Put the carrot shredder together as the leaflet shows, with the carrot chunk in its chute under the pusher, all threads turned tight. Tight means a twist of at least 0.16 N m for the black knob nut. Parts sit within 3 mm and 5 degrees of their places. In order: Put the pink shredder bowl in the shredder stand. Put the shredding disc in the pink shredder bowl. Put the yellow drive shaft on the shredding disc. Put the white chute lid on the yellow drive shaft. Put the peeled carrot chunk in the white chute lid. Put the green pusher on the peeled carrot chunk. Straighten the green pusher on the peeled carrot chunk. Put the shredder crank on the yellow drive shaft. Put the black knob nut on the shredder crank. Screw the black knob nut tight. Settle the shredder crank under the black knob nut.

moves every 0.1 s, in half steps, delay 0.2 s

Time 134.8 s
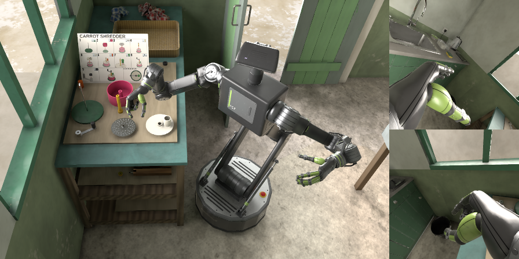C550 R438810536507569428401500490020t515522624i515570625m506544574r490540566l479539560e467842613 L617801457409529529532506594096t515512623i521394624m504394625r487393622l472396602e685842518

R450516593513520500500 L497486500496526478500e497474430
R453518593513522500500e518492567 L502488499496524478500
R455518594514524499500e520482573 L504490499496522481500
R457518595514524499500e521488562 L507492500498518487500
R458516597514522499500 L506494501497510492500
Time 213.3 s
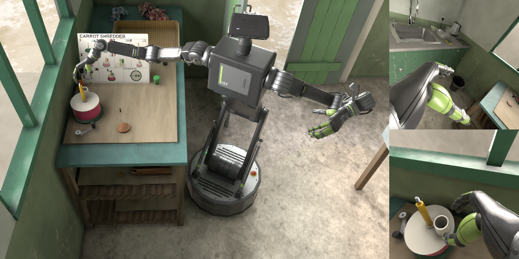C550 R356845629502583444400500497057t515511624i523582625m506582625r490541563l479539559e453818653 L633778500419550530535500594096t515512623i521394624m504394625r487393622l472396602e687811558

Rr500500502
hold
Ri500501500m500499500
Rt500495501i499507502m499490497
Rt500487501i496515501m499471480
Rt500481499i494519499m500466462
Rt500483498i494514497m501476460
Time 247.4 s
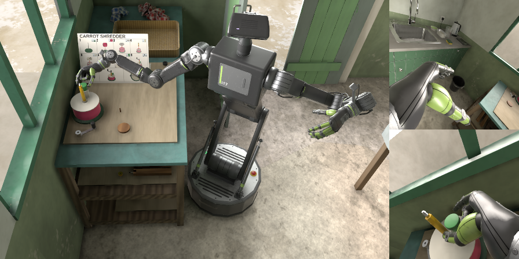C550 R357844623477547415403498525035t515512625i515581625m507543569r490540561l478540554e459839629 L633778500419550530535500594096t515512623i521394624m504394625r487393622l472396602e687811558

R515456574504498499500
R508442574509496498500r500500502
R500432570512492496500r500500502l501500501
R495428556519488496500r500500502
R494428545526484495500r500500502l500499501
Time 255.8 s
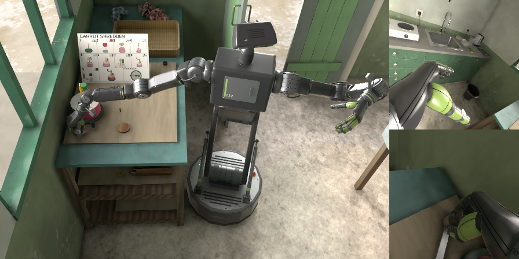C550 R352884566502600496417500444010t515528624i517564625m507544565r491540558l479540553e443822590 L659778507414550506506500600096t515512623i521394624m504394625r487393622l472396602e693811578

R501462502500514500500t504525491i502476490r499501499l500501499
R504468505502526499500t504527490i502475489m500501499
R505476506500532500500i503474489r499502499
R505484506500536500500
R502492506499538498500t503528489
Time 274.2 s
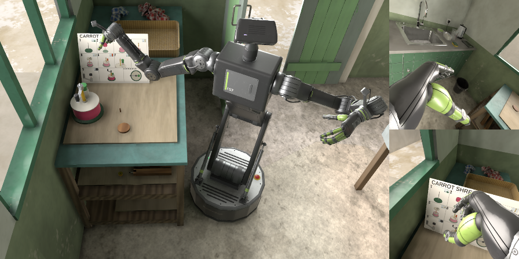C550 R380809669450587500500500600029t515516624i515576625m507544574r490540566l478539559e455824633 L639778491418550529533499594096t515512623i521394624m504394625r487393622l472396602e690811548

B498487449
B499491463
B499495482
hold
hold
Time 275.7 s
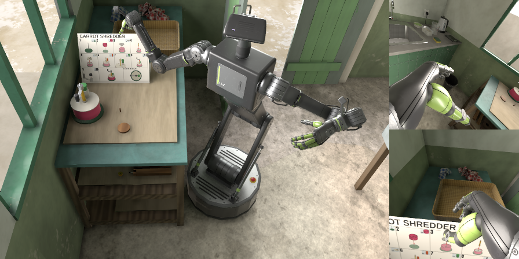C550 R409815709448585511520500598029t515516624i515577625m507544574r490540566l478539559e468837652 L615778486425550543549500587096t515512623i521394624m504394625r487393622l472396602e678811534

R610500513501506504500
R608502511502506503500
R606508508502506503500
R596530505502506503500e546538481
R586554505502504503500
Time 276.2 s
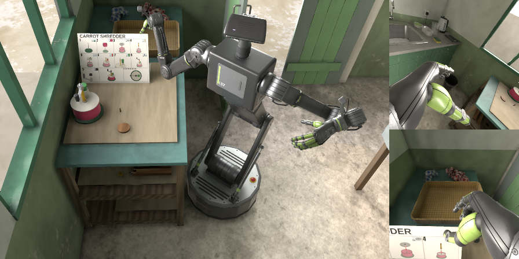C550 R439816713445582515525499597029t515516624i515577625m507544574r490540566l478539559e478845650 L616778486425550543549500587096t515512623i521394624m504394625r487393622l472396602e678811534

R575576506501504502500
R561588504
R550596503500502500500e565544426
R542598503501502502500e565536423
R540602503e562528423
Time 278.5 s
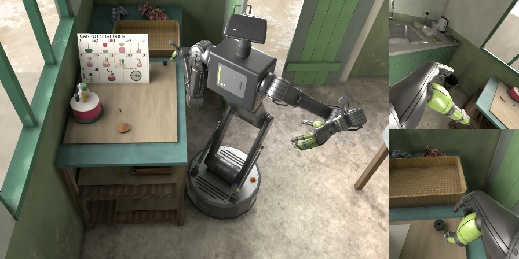C550 R475871716443580519530499595029t515516624i515577625m507544574r490540566l478539559e511863614 L616778485425550543549500587096t515512623i521394624m504394625r487393622l472396602e678811534

R470536507
R466540508
R467540510
R473536508
R479528506
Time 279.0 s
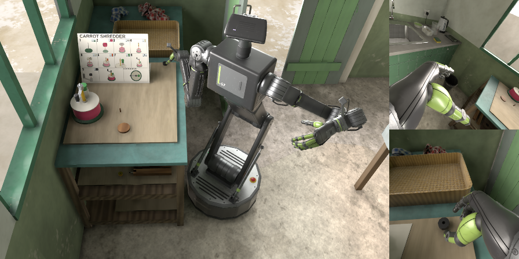C550 R469879718442579519530499595029t515516624i515577625m507544574r490540566l478539559e507863613 L616778485425550543549500587096t515512623i521394624m504394625r487393622l472396602e678811534

R484518502
R491508502
hold
hold
hold
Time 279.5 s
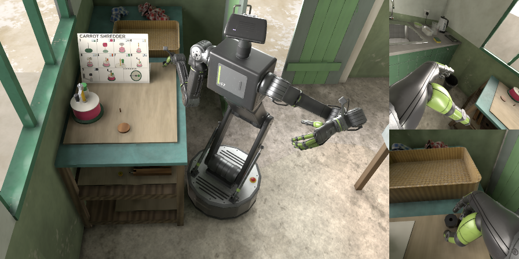C550 R465885719442579519530499595029t515516624i515577625m507544574r490540566l478539559e506862614 L616778485425550543549500587096t515512623i521394624m504394625r487393622l472396602e678811534

R497500500
Rt500505500i500495500
Rt500511500i500489500
Rt500511500i500489500
Rt500503500i501497500m500500499
Rt500506499i501494499m500500497r500500497l501501498
Rt500509498i501491498
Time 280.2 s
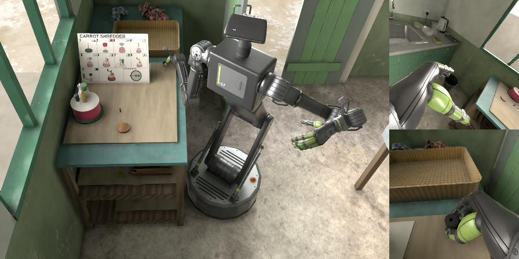C550 R465885719442579520531499595016t515525624i515569625m507544574r490540566l478539559e506862614 L616778485425550543549500587096t515512623i521394624m504394625r487393622l472396602e678811534

Rm500500497r500500497l501501497
Rt501511498i501490498m500500497r500500497
Rm500500497l500500498
Rt501511498i501490498m500500497r500500497l500500498
Rm500500497l500500498
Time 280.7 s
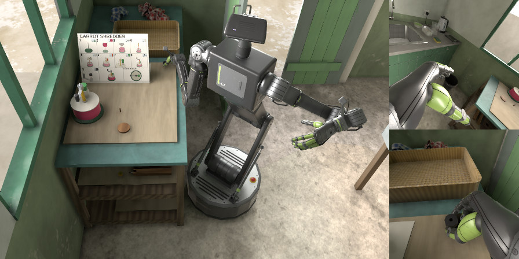C550 R465885719442579520531499595015t515526624i515568625m507544569r490541562l479540556e506862614 L616778485425550543549500587096t515512623i521394624m504394625r487393622l472396602e678811534

R497496500i502489497m500500497r500501497l500501498
R497482500
R496464498500498500500m500500497r500501498l500501498
R493446490500494500500
R488432481500488500500
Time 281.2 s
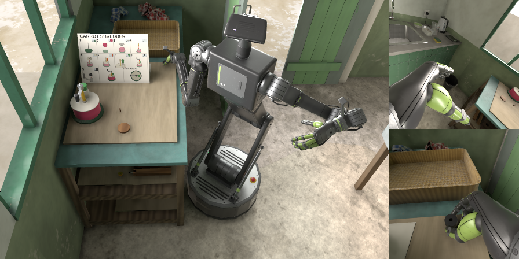C550 R465881719442579519530499595015t515526624i516567625m507544565r490541558l478541553e505862614 L616778485425550543549500587096t515512623i521394624m504394625r487393622l472396602e678811534

R482420469500478500500m500501499r500501499l500501499
R476416458500472500500
R471414452500468500500
R467416450500466500500
R462420446500464500500
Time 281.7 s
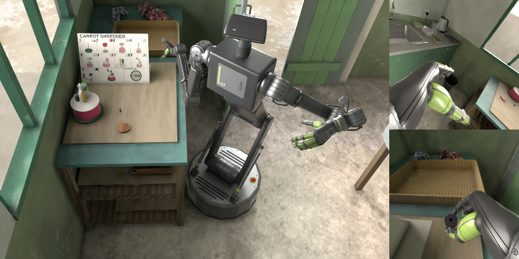C550 R460860710440579508511498599015t515526624i516567625m507545563r490542556l478542551e507863619 L616778485425550543549500587096t515512623i521394624m504394625r487393622l472396602e678811534

R455428444499464498500
R447436440499466498500
R440444437500466500500
R435450437498466501500
R432456436498468501500
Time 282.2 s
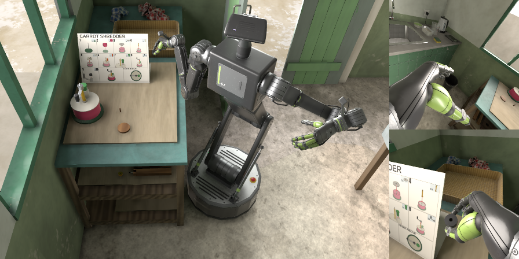C550 R447841694441580489479498598015t515526624i516567625m507545563r490542556l478542551e502861630 L616778485425550543549500587096t515512623i521394624m504394625r487393622l472396602e678811534

R428462434500470500500
R425466434500470500500
R425472434500472500500t502511497r499501499
R423474435500472500500
R421478435498472501500
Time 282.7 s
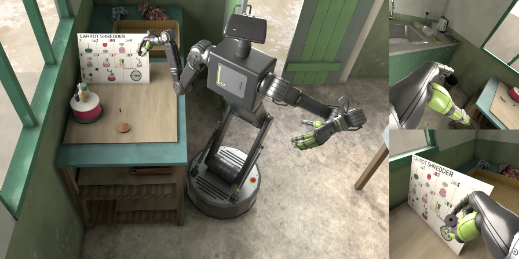C550 R428832676446580473453498588015t516526624i516567625m507545563r490543556l478542551e491857635 L616778485425550543549500587096t515512623i521394624m504394625r487393622l472396602e678811534

R421480435498474501500
R421482432500474500500e461480504
R421482432500474500500e461478504
R422484433500476500500e460478500
R422484433498476501500
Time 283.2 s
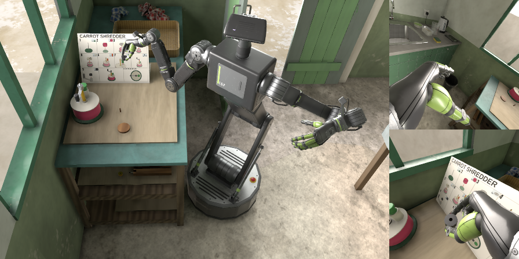C550 R407827657456580460432499574015t517526624i516567625m507545563r489543556l478542551e480852636 L616778485425550543549500587096t515512623i521394624m504394625r487393622l472396602e678811535

R421486432498476501500
R421488432500478503500
R423490431501480502500
R423492428500480500500
R423494428498480501500
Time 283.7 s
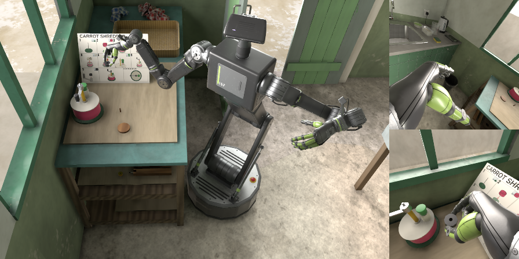C550 R386824639465580452418499557015t517526624i516567625m507545563r489543556l478542551e469845634 L615778485425550543549500587096t515512623i521394624m504394625r487393622l472396602e678811534

R426498428498482501500
R426502425500484503500
R429506429500486503500
R437506437498488501500
R447504447498490501500
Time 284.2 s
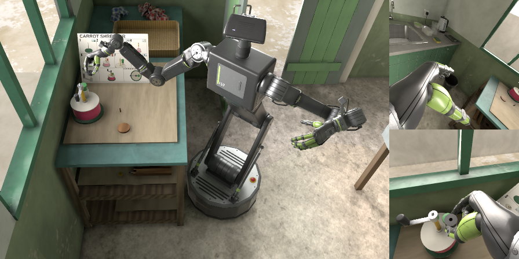C550 R366824619474580446410499543015t517526624i516567625m507545563r489543556l478542551e458835630 L615778485425550543549500587096t515512623i521394624m504394625r487393622l472396602e678811534

R460502460500494503500
R473500470500496503500
R486500485
hold
R500498500
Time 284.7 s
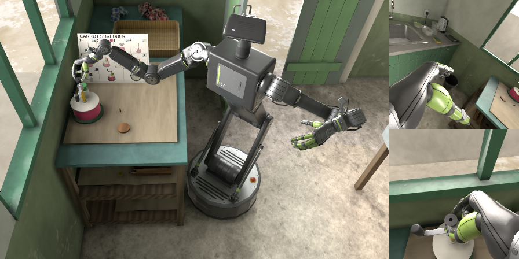C550 R356825609477580445407499537015t517526624i516567625m507545563r489543556l478542551e453830626 L615778485425550543549500587096t515512623i521394624m504394625r487393622l472396602e678811534

hold
hold
hold
R503498500
R504498499
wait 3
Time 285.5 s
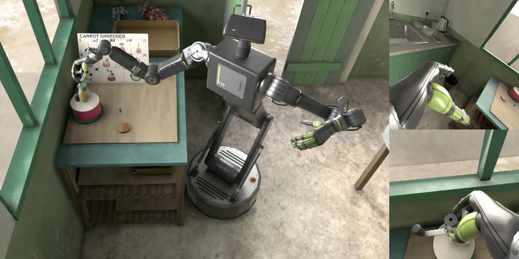C550 R357825609477580445407499537015t517526624i516567625m507545563r489543556l478542551e454830626 L615778485425550543549500587096t515512623i521394624m504394625r487393622l472396602e678811534

R500500500
R500504503499500498500
R501508504499500496500
R501508504499500496500
R501508502
R501510502499500498500
R500510500
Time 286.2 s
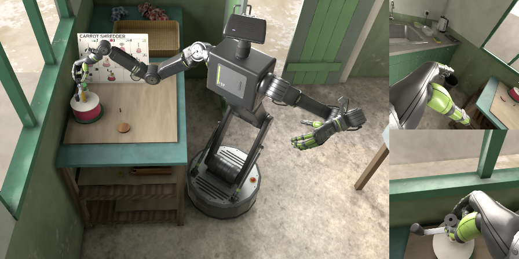C550 R357827610479580444407501537015t517526624i516567625m507545563r489543556l478542551e454830626 L615778485425550543549500587096t515512623i521394624m504394625r487393622l472396602e678811534

R500508500
R500508500
R500508500
R500506500
R501502502
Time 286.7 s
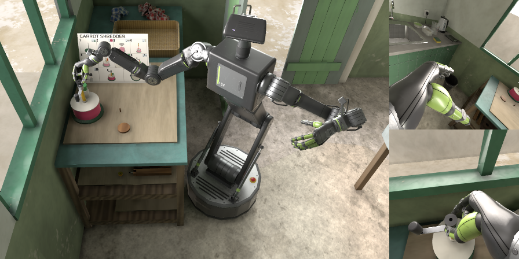C550 R357830610479580444407502537015t517526624i516567625m507545563r489543556l478542551e454831626 L615778485425550543549500587096t515512623i521394624m504394625r487393622l472396602e678811534

hold
R501498502t499512497i500491498
hold
Rt499510498i500493499m500500501
Rt499500501i501504502m499496511r500500501
Rt499486503i501519503m498506540r501498502l501499501
Rt499471501i504529501m499540558r500499503l501498503
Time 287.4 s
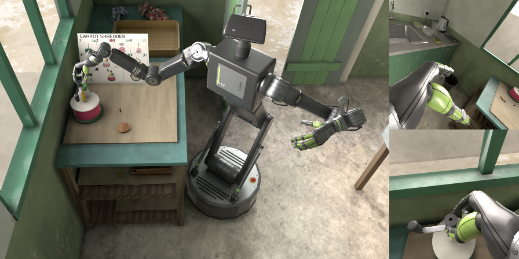C550 R357831610479580444407502537015t516526624i515568625m507545564r489543556l478542551e455832626 L615778485425550543549500587096t515512623i521394624m504394625r487393622l472396602e678811534

Rt500466498i507529497m498556547r500499505l501498504
Rt500477496i506518496m501548519r500499504l501498506
Ri504509497m502524502l500499505
Rt500496499m502514499r500498504l500499504
Rl500500502
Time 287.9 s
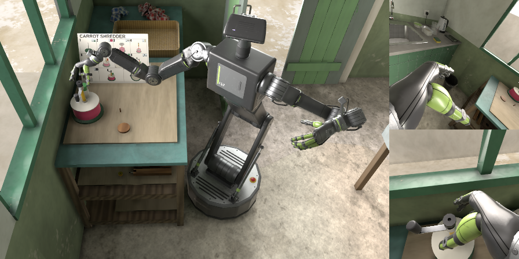C550 R357831610479580444407502537094t515490624i522602626m505596626r490541562l479539557e455832626 L615778485425550543549500587096t515512623i521394624m504394625r487393622l472396602e678811534

Rr500500502
Rm500501500r500501501
R500498500502498499500t500510502i501492500m500489500r500501501
R499498498508492497500t500511502i501491500m500488500
R499496498515486496500t500514501i500491500m500489500
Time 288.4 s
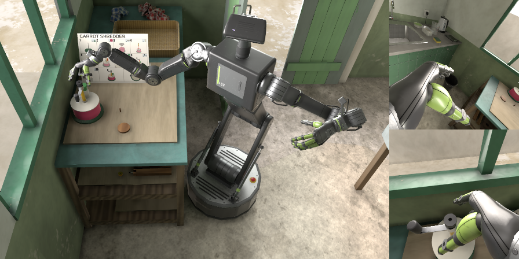C550 R357831610480580444407502537096t515491624i523600626m507603626r490540565l478539560e454831626 L615778485425550543549500587096t515512623i521394624m504394625r487393622l472396602e678811534

R499496498519480496500t500510500i500492499m500488500
R498496497522478496500t500508499i500491499m500488500
R499496496524476495500t500509500i500490500m500488500
R499498496525476496500t500510500i500489500m500489500
R499496496526476498500t500510500i500495500m500495500
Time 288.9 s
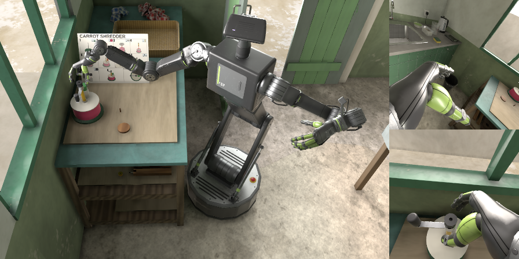C550 R357831610493590457402502520060t515508625i524583625m506583626r490540566l478539560e450824629 L615778485425550543549500587096t515512623i521394624m504394625r487393622l472396602e678811534

R499496496524476499500t500498500i500499500m500499500
R499496496526476501500t500502499i500497499m500496499
R499498496526476501500t500502500i500497500m500498500
R501498494524476502500i500499500
R502496496524478505500t500503500i500500501
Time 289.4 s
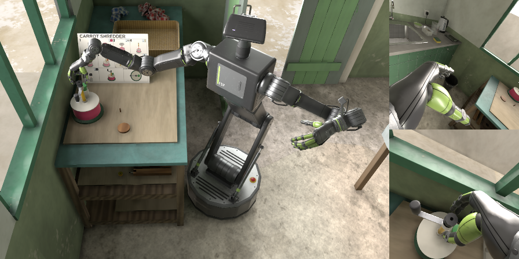C550 R357831609502598479400501497044t515516624i524575625m506575625r490540566l478539560e447817631 L615778485425550543549500587096t515512623i521394624m504394625r487393622l472396602e678811534

R502498496522480506500t500504500i500498500m500498500
R500498497519482506500t500501500i500499500m500499500
R500498497515486504500
R502498499510490503500i500501500m500501500
hold
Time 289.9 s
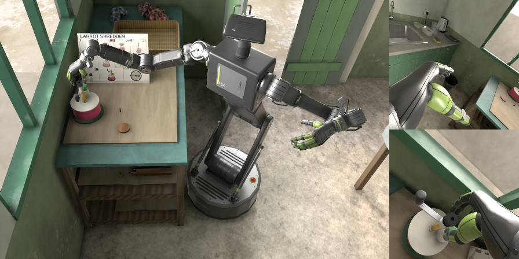C550 R357831609500600499402500479040t515519625i524574625m506574625r490540566l478539560e446815631 L615778485425550543549500587096t515512623i521394624m504394625r487393622l472396602e678811534

hold
hold
R500498497
R499496496
hold
R502498499
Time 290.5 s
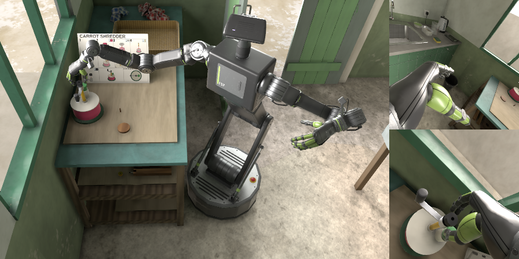C550 R357831609500600500403500477042t515519625i524575625m506575625r490540566l478539560e446815631 L615778485425550543549500587096t515512623i521394624m504394625r487393622l472396602e678811534

hold
hold
Rt500507500i500494500m500494500
R500500500500502500500t500503500i500499500m500498500
Rt500510498i500495499m500495499r500500499l501500499
R500498500500506500500t500505500i500495500m500495500r500500501l501500500
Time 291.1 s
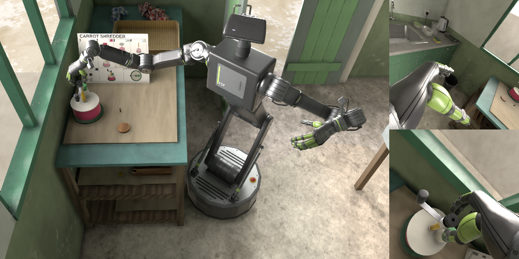C550 R357830608500600500403500478035t515522625i524572625m506572626r490540566l478539560e446815631 L615778485425550543549500587096t515512623i521394624m504394625r487393622l472396602e678811534

R500500500500516500500r500500501
R500500500500528500500t500497500i500496500m500495500
R500502500502556499500t500505499i500499500m500498499
R500502500499584498500t501514497i499495499m500495498r500500497l500500498
R502500499500596500500t502521494i499491497m499491496
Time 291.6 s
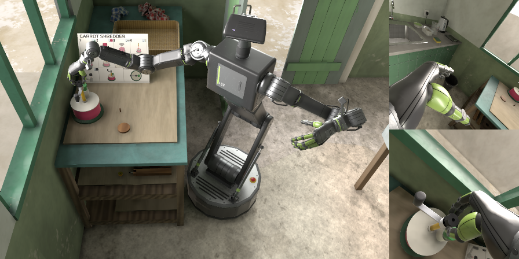C550 R356831609500600501400500495028t515524624i524567626m507567626r490540566l479539560e445815628 L615778485425550543549500587096t515512623i521394624m504394625r487393622l472396602e678811534

R502498499501592502500t503521494i499491497m499490496r500500497l501500497
R499496498501558502500t504521494i498489497m499489496r500500497
R498496501500522500500t504520494r500500497l501500497
Rr500500497
Ri499490497r500500497l500500498
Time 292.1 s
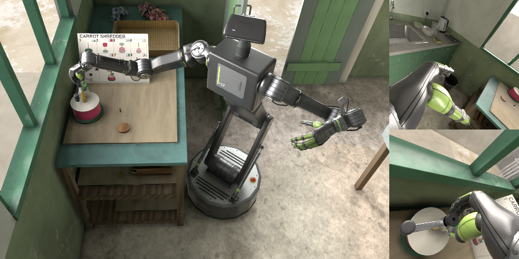C550 R357831608500600501420500559024t513528624i524566625m506566625r490540562l479539556e444812617 L615778485425550543549500587096t515512623i521394624m504394625r487393622l472396602e678811534

Rt503516496i499492498m500493498
R500496500500498500500t501505499i500497499m500498499r500500501l500500501
R500498500500494500500t500499500i500501500m500501500
R500498500500482500500t500497500i500503500m500503500
R501498502500466500500t500496500i499505500m500505500
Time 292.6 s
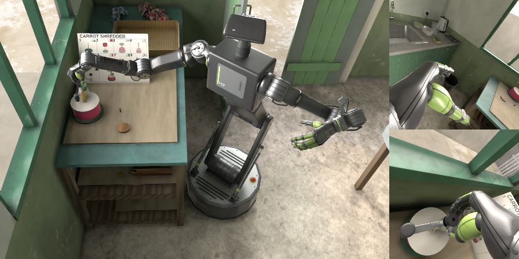C550 R356831608500600501419500559025t514526624i524566625m505567625r491540560l479539554e444812617 L615778485425550543549500587096t515512623i521394624m504394625r487393622l472396602e678811534

R501500502500440500500t501494500i500506500m500507500r500500502l500500502
R501500502500418500500m501505500l500500503
R502498503500408500500r500500502
R502498503500404500500t500499500r500500502l500500502
R501498502500404500500r500500502l500500502
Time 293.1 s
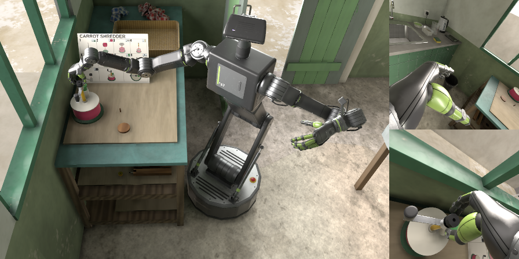C550 R356831608500600501401500512039t515520624i524573625m506574625r491540563l479539557e445816627 L615778485425550543549500587096t515512623i521394624m504394625r487393622l472396602e678811534

R498498501498406501500
R498496501497418500500r500500502
R500498500497430500500
R502498499498440501500
R501498502500464500500
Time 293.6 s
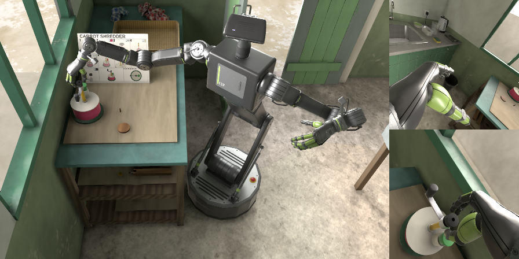C550 R356831609501600501424501435040t515519624i524574625m506574625r491540566l479539560e442804631 L615778485425550543549500587096t515512623i521394624m504394625r487393622l472396602e678811534

R501496502500488500500
hold
hold
R502498499t500506500i500495500m500494500
R502498499500502500500t500510500m500490500
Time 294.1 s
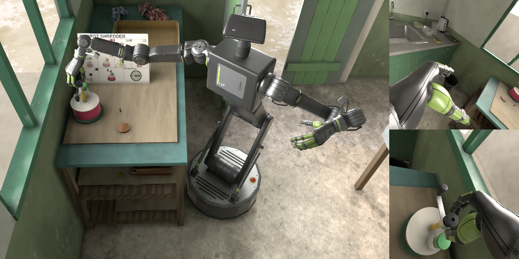C550 R356831609500600501440501420040t515519624i524574625m506574625r491540566l479539560e440798629 L615778485425550543549500587096t515512623i521394624m504394625r487393622l472396602e678811534

R502500499500504500500t500505500i500495500m500495500
R500500500500506500500t500504500i500495500m500495500
R502498499500514500500t501500500i500498500m500499500
R503498500500528500500t501508498i499498499m500496499r499501499l500500499
R501500502500556500500t502517495i499495498m500493497r500500497l500500497
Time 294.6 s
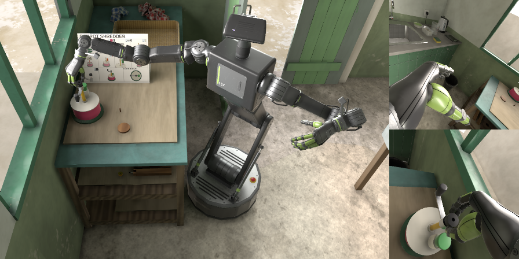C550 R356831609500600500437501422027t515525625i524567625m506567626r491540566l479539560e441801630 L615778485425550543549500587096t515512623i521394624m504394625r487393622l472396602e678811534

R501500502500582500500t502522493i499491497m499490495r500500497l501500497
R502498499500594500500i499491498m499490496r500500497
R500498497500596500500i498490498r500500497l501501498
R499498498500598500500r500500497l501500498
R500498500500596500500r500500497l500500498
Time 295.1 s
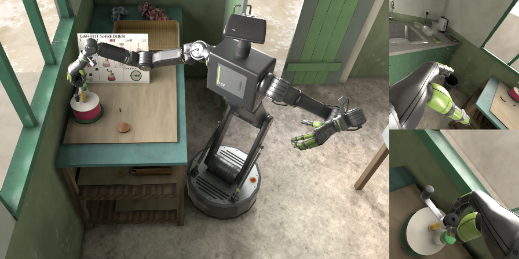C550 R357831609500600501403500476024t514528624i524567625m506566625r490540562l479539556e446815631 L615778485425550543549500587096t515512623i521394624m504394625r487393622l472396602e678811534

R500500500500596500500r500500497l500500498
R500498500500592500500
R500498500502556499500r500501498l500501498
R500498500502520499500
hold
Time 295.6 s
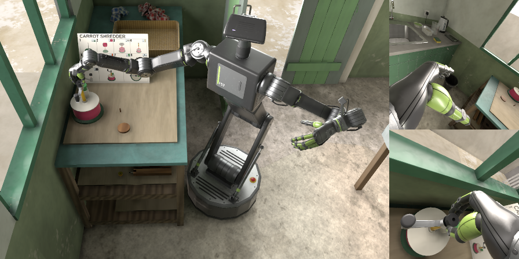C550 R357831608500600500418499557024t514528624i523567625m506566625r491540558l479540553e444812618 L615778485425550543549500587096t515512623i521394624m504394625r487393622l472396602e678811534

Rm500490496r499501499l500501499
Rt503515496i499493498m500492497
R500498503500498500500t501505499i500498499m500497499r501500500
R498498501500494500500t500499500i500501500m500501500r501499501l500499501
R500498500500482500500t500497500i500503500m500503500
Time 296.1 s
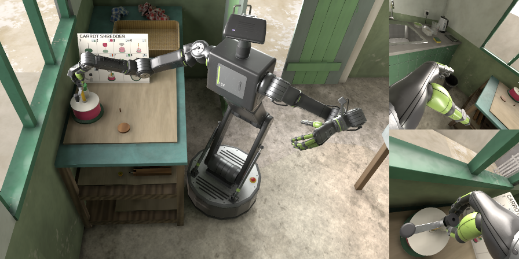C550 R357831608500600501420499560024t514527624i523567625m506566625r490541557l478542551e443811618 L615778485425550543549500587096t515512623i521394624m504394625r487393622l472396602e678811534

R501498502500466500500t500496500i500505500m500505500
R501500502499440498500t500494500i500506500m500507500r499500503l500500502
R502500503499418498500t501496500r499499504l500500503
R502498503500408500500m500502500l500499502
R500496503500404500500r500501504l501498503
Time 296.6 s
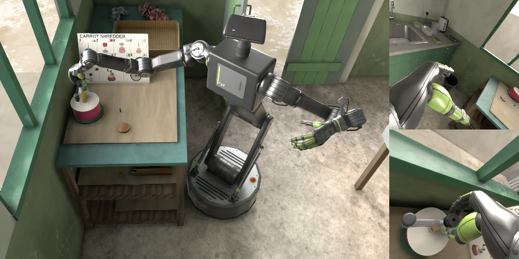C550 R356832608501600501404501528037t514521624i524573625m506573625r490540559l478541553e445815626 L615778485425550543549500587096t515512623i521394624m504394625r487393622l472396602e678811534

R500498503498404501500r500501504l501498503
R500498500498408501500
R500498500498420501500m501500500r500500502l500500502
R500496500498430501500
R500498500500440500500
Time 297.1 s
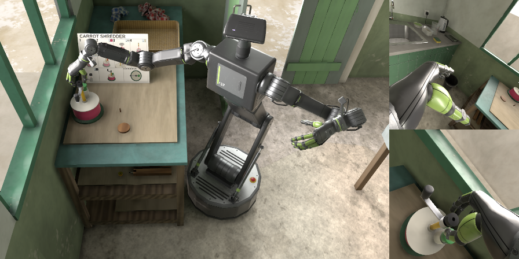C550 R356831609500600501416501446039t515520624i523574625m506574625r490540565l479538558e443808633 L615778485425550543549500587096t515512623i521394624m504394625r487393622l472396602e678811534

R502498499500462500500l500501501
hold
R501498502
hold
Rt500505500i500495500m500494500
